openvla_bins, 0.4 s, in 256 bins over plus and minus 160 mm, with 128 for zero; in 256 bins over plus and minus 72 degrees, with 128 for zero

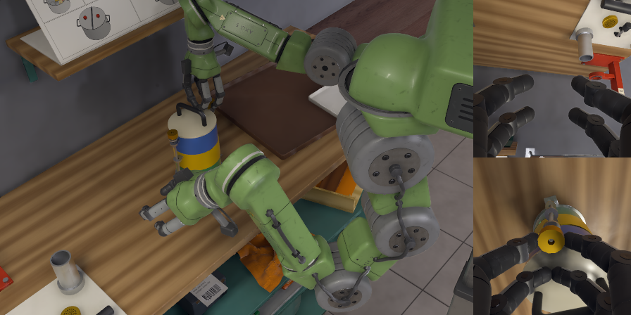R -82 -134 1366, 1 78 63, 64 48 -60, 19, tips 19 -18 147, 18 17 147, -18 6 143, -18 -7 143. L -131 90 991, -58 25 77, -54 59 -60, 35, tips 18 26 147, 18 -26 146, -18 -26 146, -18 26 146. Base. Camera 997, -6 -74 -67

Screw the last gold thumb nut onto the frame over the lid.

126 121 136 134 191 184 9 128 128 128 128 128 128 128 128 128 128 128 128 128 128 128 128 128 128 73 128 128 128 128 128 128 128 128 128 128 128 128 128 128 128
